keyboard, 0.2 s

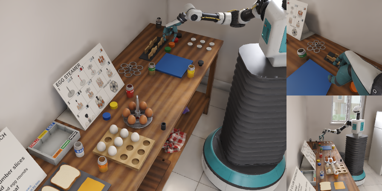R 155 1127 1802, -11 91 -40, -96 1 29, 23, tips 15 20 124, 15 74 125, 7 43 75, -10 40 66, -21 39 59. Base. Camera 1268, -1 67 74, 100 1 0

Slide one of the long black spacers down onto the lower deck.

> d6 f6 w23 k1 e5 l1
